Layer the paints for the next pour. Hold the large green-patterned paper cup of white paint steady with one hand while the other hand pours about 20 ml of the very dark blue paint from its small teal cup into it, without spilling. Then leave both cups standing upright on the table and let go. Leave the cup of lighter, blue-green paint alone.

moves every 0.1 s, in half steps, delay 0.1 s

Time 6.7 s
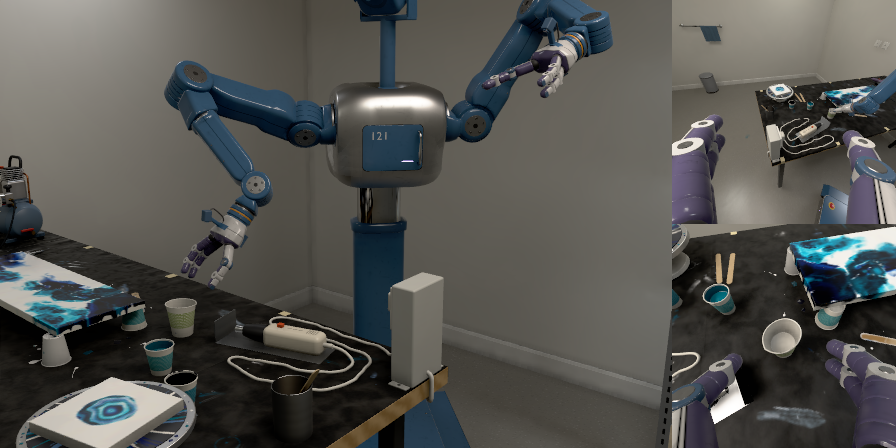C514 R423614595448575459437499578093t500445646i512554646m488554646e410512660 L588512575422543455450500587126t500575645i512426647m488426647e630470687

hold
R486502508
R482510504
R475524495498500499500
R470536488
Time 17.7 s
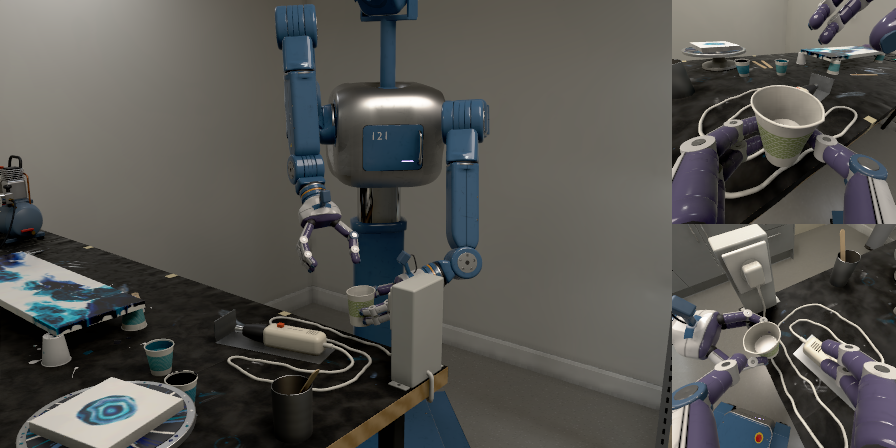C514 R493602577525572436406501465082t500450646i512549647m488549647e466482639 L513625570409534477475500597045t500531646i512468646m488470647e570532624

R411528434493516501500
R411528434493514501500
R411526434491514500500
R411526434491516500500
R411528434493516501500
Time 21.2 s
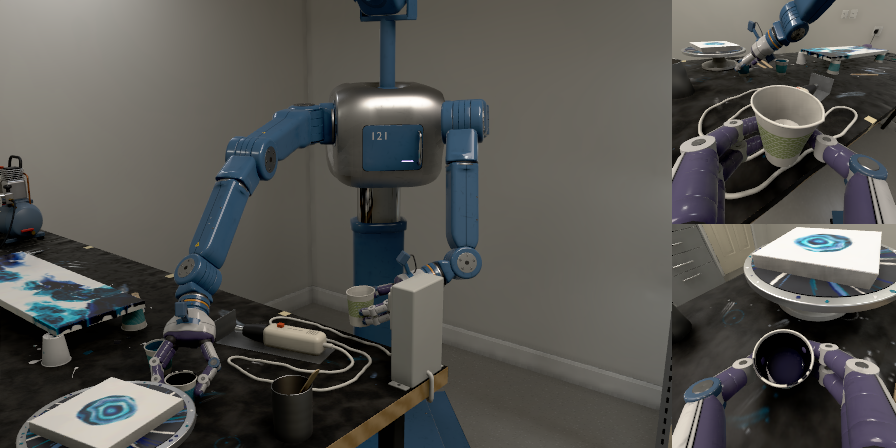C514 R431635507500559419400501500041t500471646i512528647m488528647e452550618 L513625570409534477475500597045t500531646i512468646m488470647e570532624

Rt500505499i500497499
hold
hold
hold
hold
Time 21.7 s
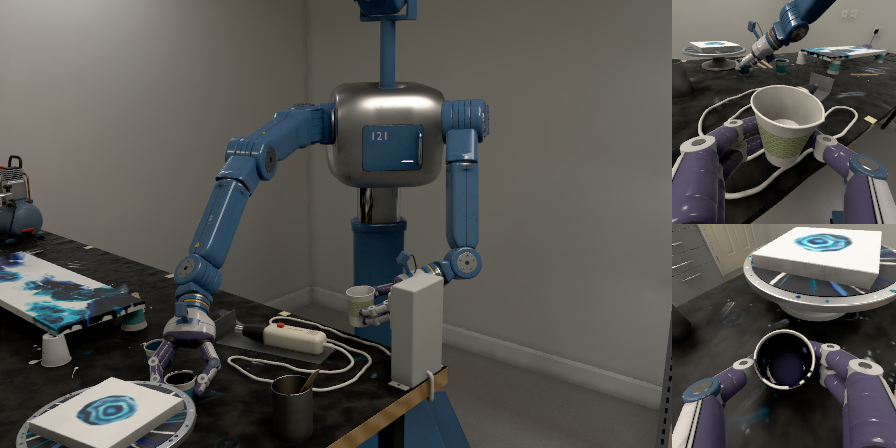C514 R431635507500559419400501500040t500471645i512528646m488528646e452550618 L513625570409534477475500597045t500531646i512468646m488470647e570532624

R509490528
hold
R509490528
hold
hold
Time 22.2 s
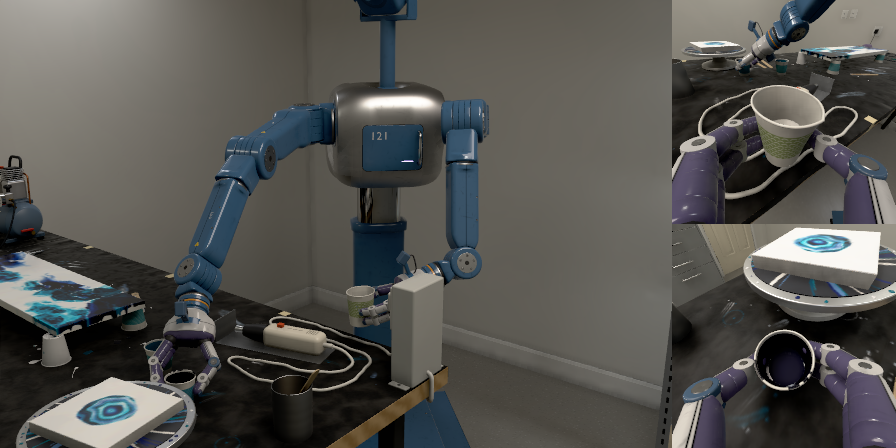C514 R431635507500559419400501500040t500471645i512528646m488528646e452549618 L513625570409534477475500597045t500531646i512468646m488470647e570532624

R512486527
R514480528498498499500
R522470533497492501500
R533462539499486502500
R545452546499476502500
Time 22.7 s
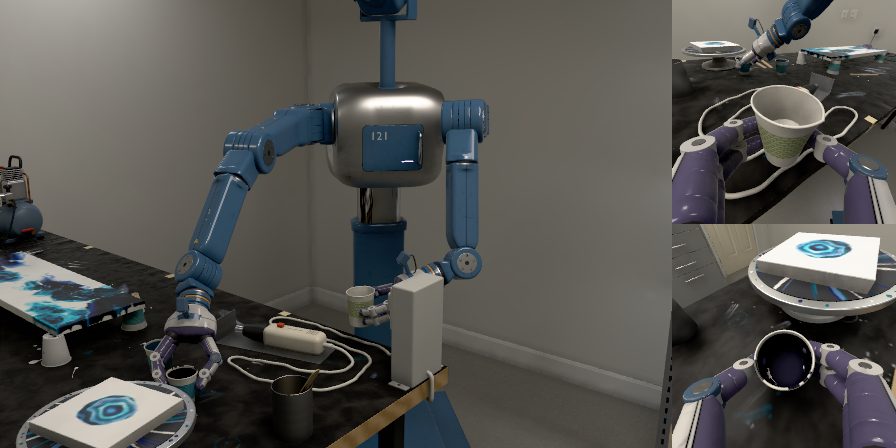C514 R432633508502559419400500498040t500471645i512528646m488528646e451544618 L513626570409534477475500597045t500531646i512468646m488470647e570532624

R555448554499468502500
R562446560499462502500
R565448560499458502500
R563450559499458502500
R563452556500460500500
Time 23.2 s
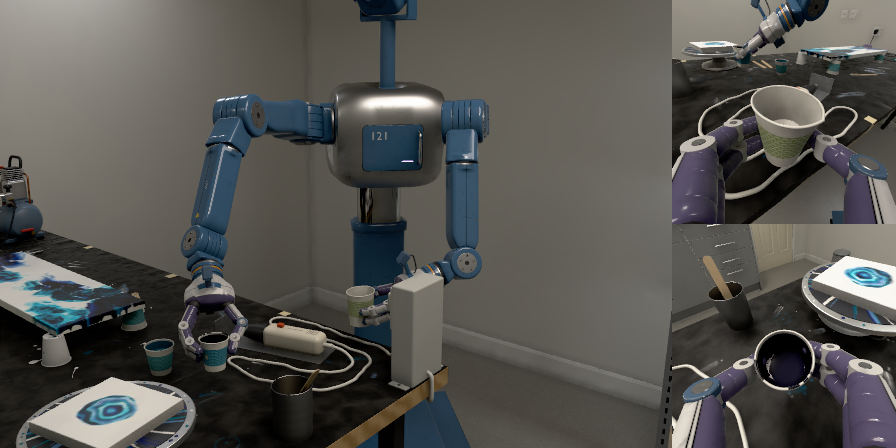C514 R446621518523558422404499471040t500472645i512528646m488528646e446525622 L513625570409534477476500597045t500531646i512468646m488470647e570532624

R561456555499460502500
R560460552497460505500
R557464550495462509500
R556468548491464511500
R555472545488466516500
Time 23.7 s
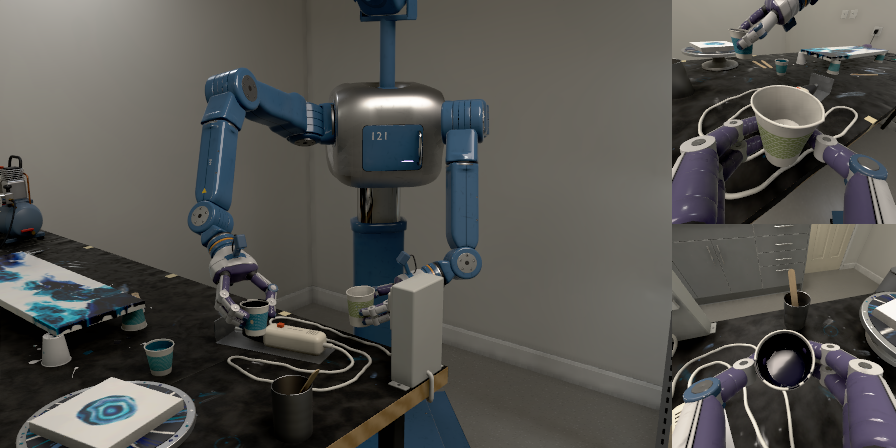C514 R465609532548558434422493438040t500472645i512528646m488528646e442511628 L513625570409534477475500597045t500531646i512468646m488470647e570532624

R553476544487466518500
R553478544486466520500
R552480546486466520500
R552484543488468521500
R552486543490470522500
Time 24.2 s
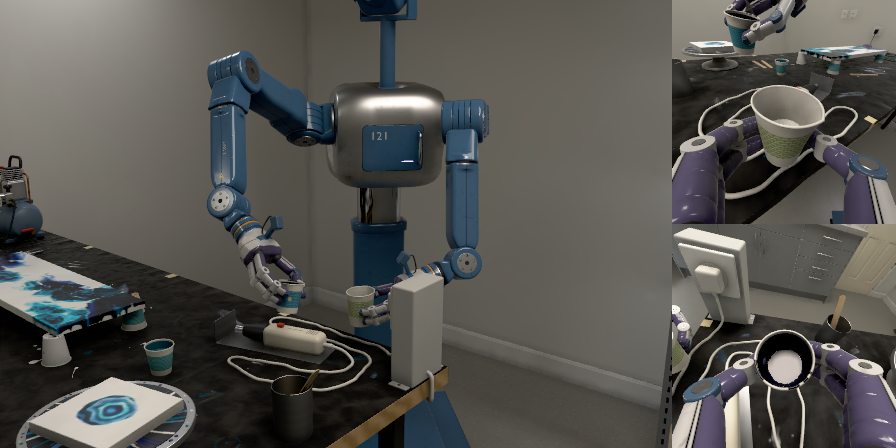C514 R479604543556560443446473420040t500472645i512528646m488528646e445503631 L513625570409534477475500597045t500531646i512468646m488470647e570532624

R552490543492470523500
R553492544492470523500
R554494542492470523500
R556496543491472525500
R560498545490476526500
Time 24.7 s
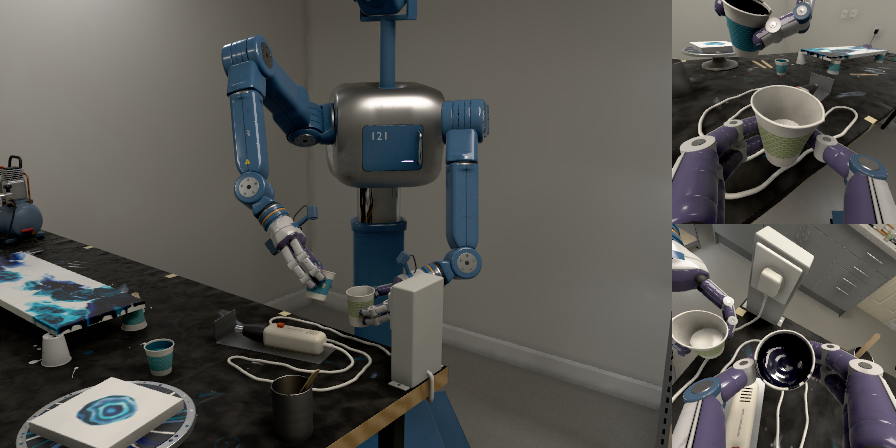C514 R494602553557568453477458412040t500472645i512528646m488528646e455494631 L513625570409534477475500597045t500531646i512468646m488470647e570532624

R562498549491480525500
R553498544491486520500
R545500539491490516500
R525502525493496508500
R510500515496498502500
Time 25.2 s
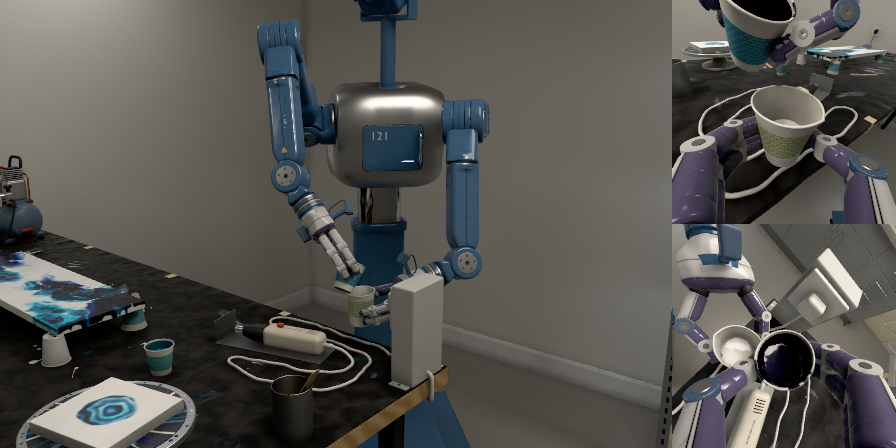C514 R507602562549574455498449414040t500472645i512528646m488528646e472487633 L513625570409534477475500597045t500531646i512468646m488470647e570532624

hold
R501498507
hold
hold
R502500505
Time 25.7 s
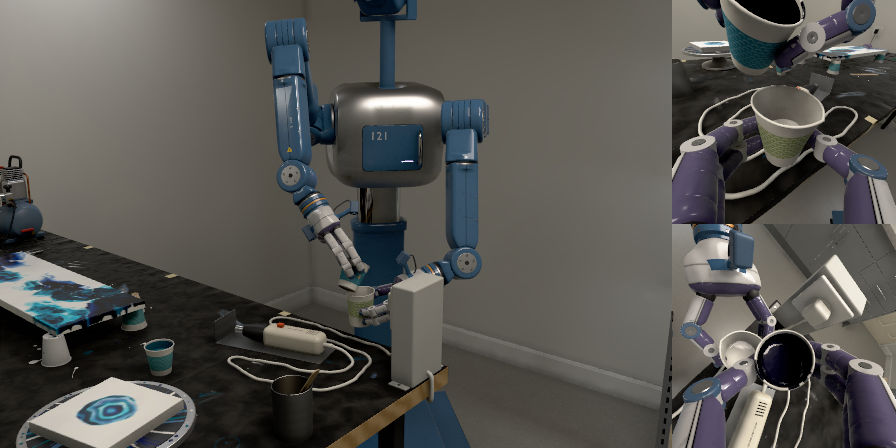C514 R508602563549574455499448414040t500472645i512528646m488528646e473487633 L513625570409534477475500597045t500531646i512468646m488470647e570532624

hold
hold
hold
hold
hold
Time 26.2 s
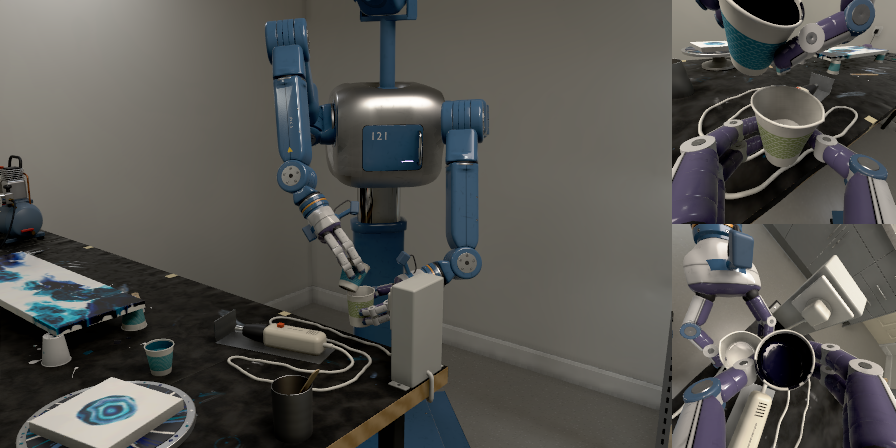C514 R508602563549574455499448414040t500472645i512528646m488528646e473487633 L513625570409534477475500597045t500531646i512468646m488470647e570532624

hold
hold
hold
hold
hold
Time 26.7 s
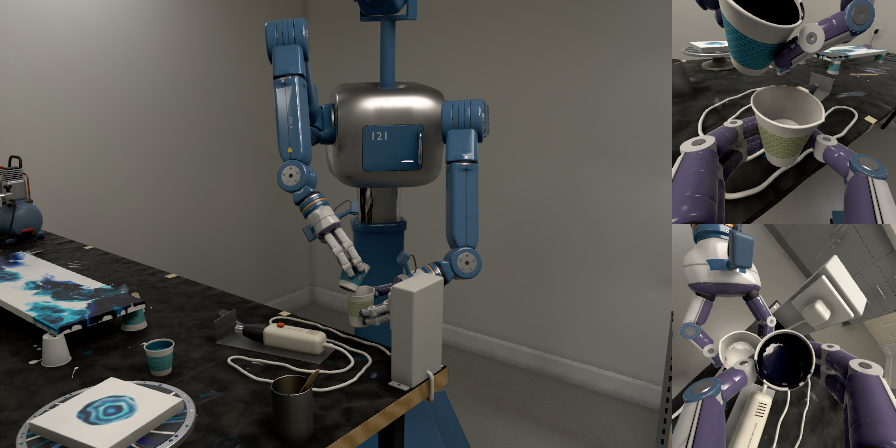C514 R508602563549574455499448414040t500472645i512528646m488528646e473487633 L513625570409534477475500597045t500531646i512468646m488470647e570532624

hold
hold
hold
hold
hold
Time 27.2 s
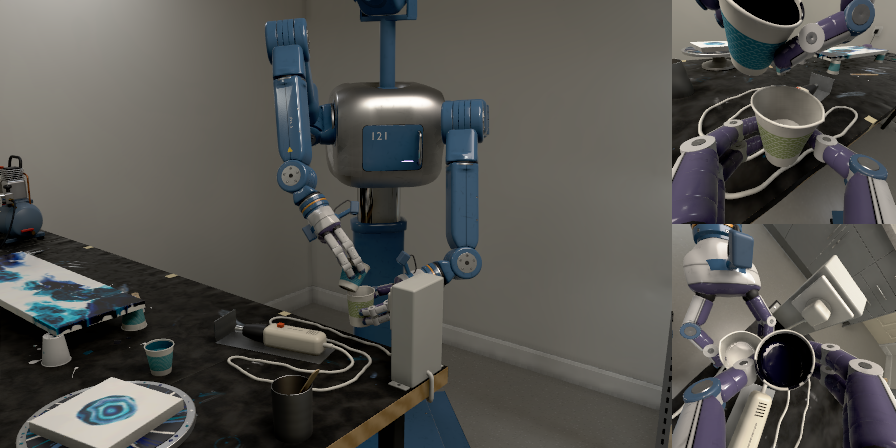C514 R508602563549574455499448414040t500472645i512528646m488528646e473487633 L513625570409534477475500597045t500531646i512468646m488470647e570532624

hold
hold
hold
hold
hold
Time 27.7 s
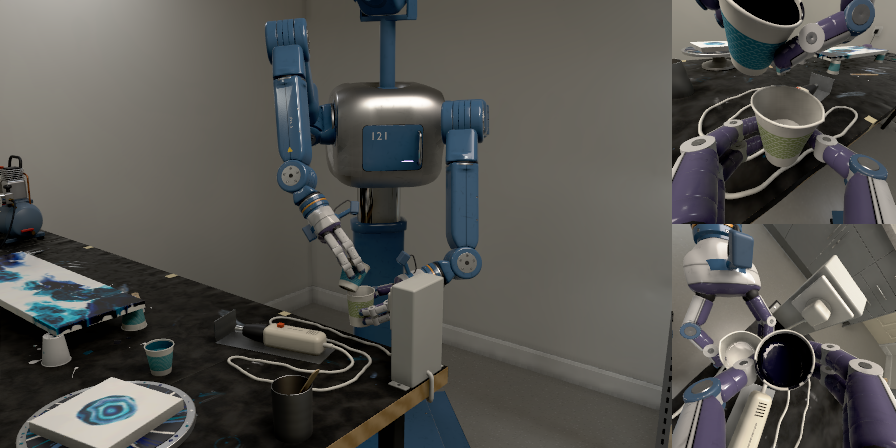C514 R508602563549574455499448414040t500472645i512528646m488528646e473487633 L513625570409534477475500597045t500531646i512468646m488470647e570532624

hold
hold
hold
hold
R498498508496500502500
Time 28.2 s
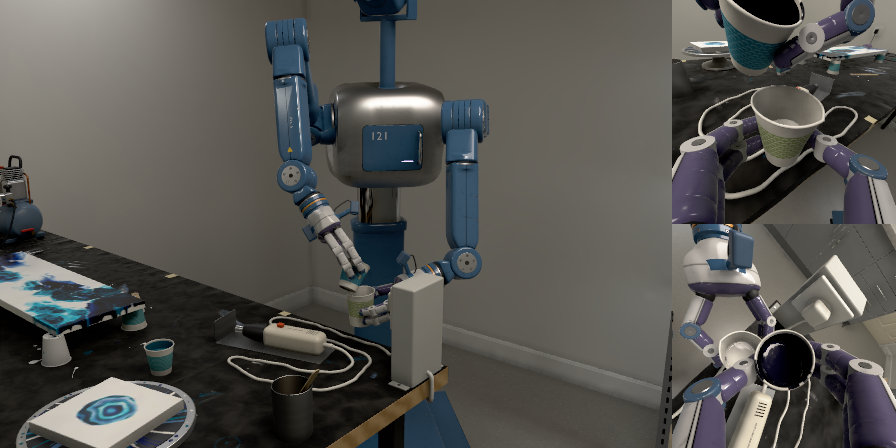C514 R508602563549574455499448414040t500472645i512528646m488528646e473487633 L513625570409534477475500597045t500531646i512468646m488470647e570532624

R495494509493498505500
R497494510488498509500
R497496510484500512500
R500500509479500518500
R502502508475500520500
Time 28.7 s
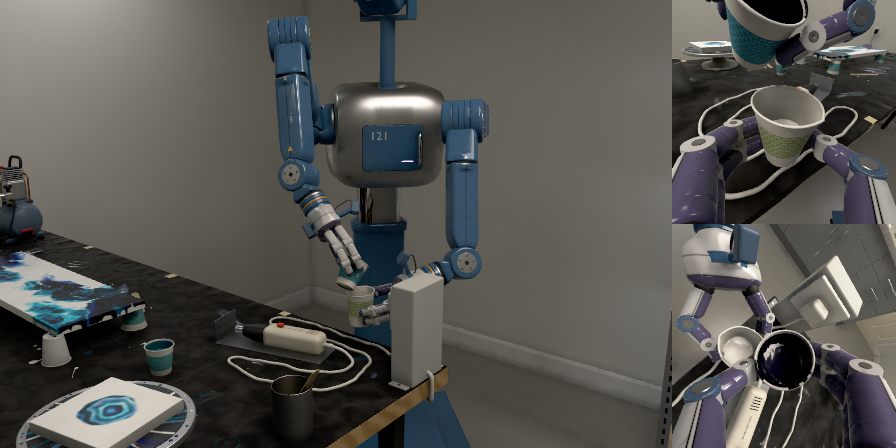C514 R506602563544573448503441420040t500472645i512528646m488528646e477485635 L513625570409534477475500597045t500531646i512468646m488470647e570532624

R505504507475500520500
R504504509475500520500
R504502509474500522500
R504502509477500521500
R504502509481500517500
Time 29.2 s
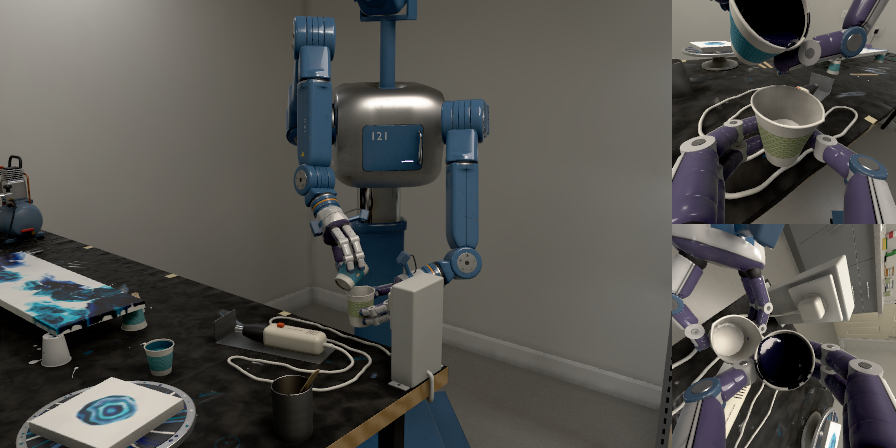C514 R507602564531567432517426435040t500472645i512528646m488528646e493486635 L513625570409534477475500597045t500531646i512468646m488470647e570532624

R503500506484500512500
R502498505489500507500
R500498504495500504500
hold
hold
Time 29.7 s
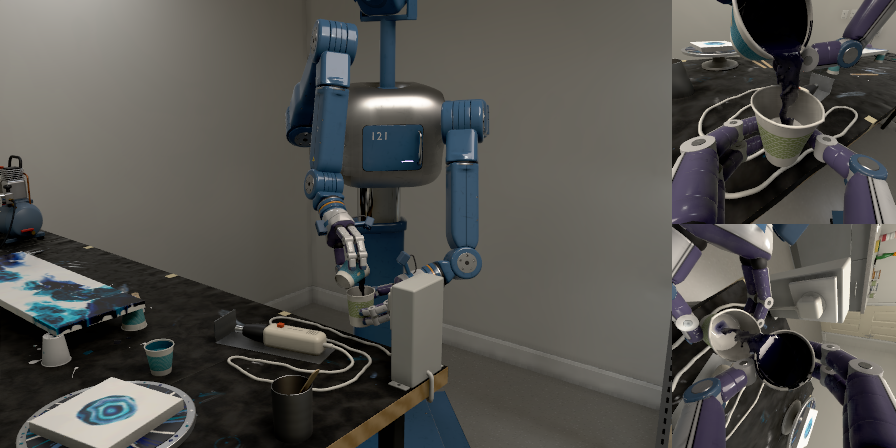C514 R507603564525562426523422442040t500472645i512528646m488528646e499488635 L513625570409534477475500597045t500531646i512468646m488470647e570532624

hold
hold
hold
hold
hold
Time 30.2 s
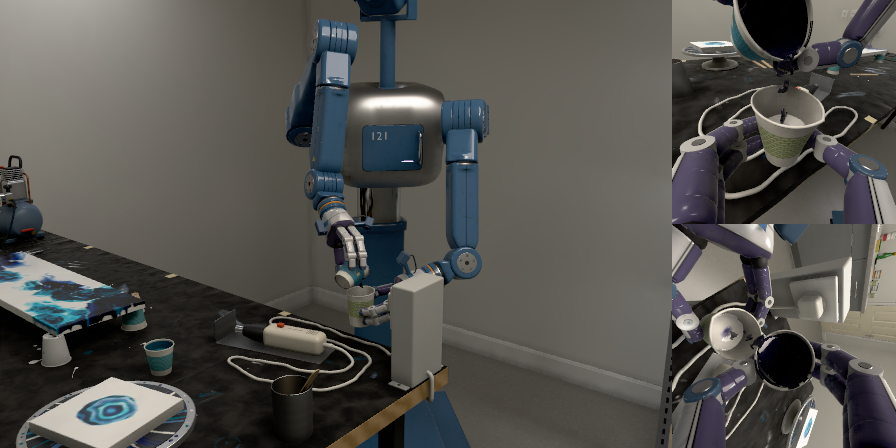C514 R507603564525562426523422442040t500472645i512528646m488528646e499488635 L513625570409534477475500597045t500531646i512468646m488470647e570532624

hold
hold
hold
R501498503501500498500
R501498503506500494500
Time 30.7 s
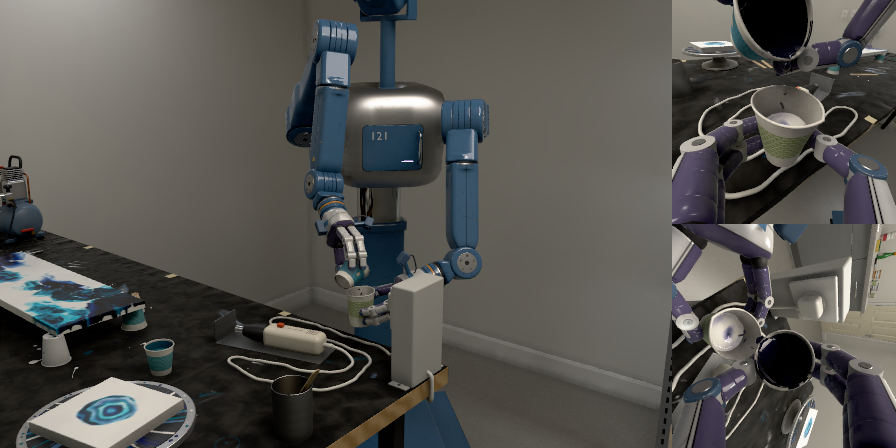C514 R507603564525562426523422442040t500472645i512528646m488528646e498488635 L513625570409534477475500597045t500531646i512468646m488470647e570532624

R500496500514500487500
R498496499520500481500
R497494501526500478500
R496494502530498476500
R495492502531498474500
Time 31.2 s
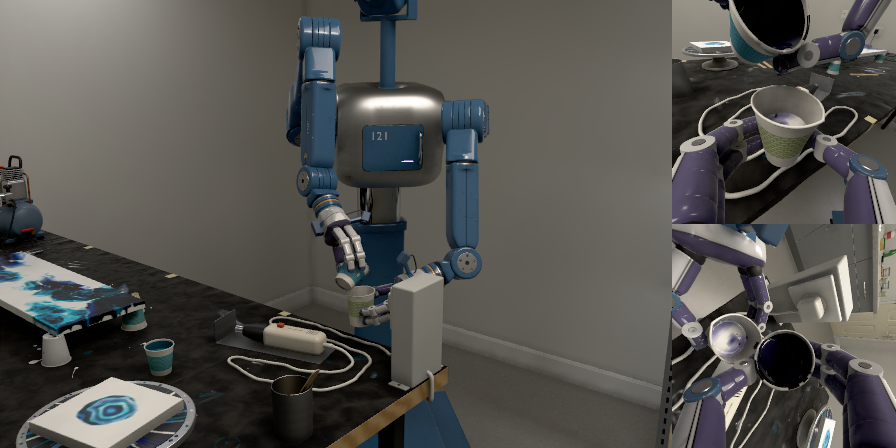C514 R507602563533568434514428432040t500472645i512528646m488528646e488486635 L513625570409534477475500597045t500531646i512468646m488470647e570532624

R495492502530500476500
R495492502527500476500
R496492502522500481500
R499496506517500487500
R501498507509500492500
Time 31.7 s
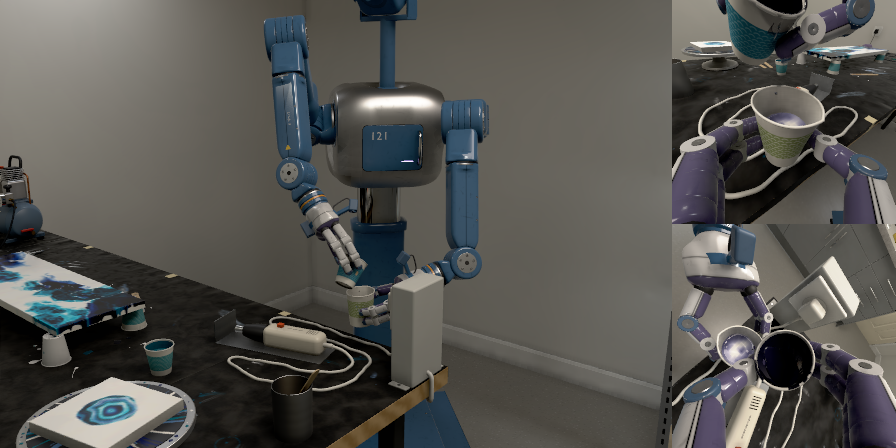C514 R506600563549574454500447415040t500472645i512528646m488528646e470486634 L513625570409534477475500597045t500531646i512468646m488470647e570532624

R502498505
R502498505
R502500505500500500500
R501500507
hold
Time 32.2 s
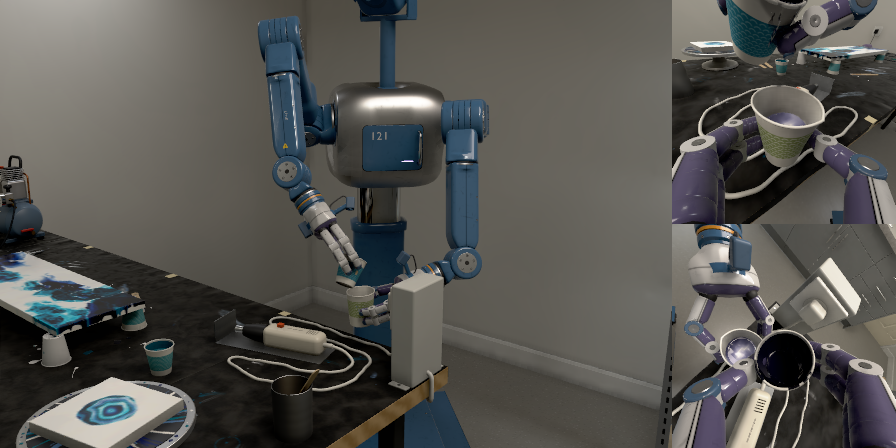C514 R506600563551574456499450414040t500472645i512528646m488528646e470486634 L513625570409534477475500597045t500531646i512468646m488470647e570532624

hold
hold
R500500504
R501502503
R500502504
